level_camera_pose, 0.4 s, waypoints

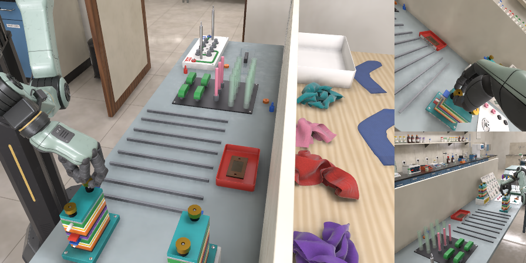R -270 547 564, 0 100 0, 99 0 -16, 16, tips 19 36 148, 31 70 150, 8 73 149, -13 52 68. Base. Camera 731, -1 59 81, 100 1 0
R432637391500600500599500484016t500500500i500500500m500500500r500500500 B500500500

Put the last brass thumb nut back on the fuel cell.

R433637391500600500598500483001t502514496i498491497m501496498r500499500
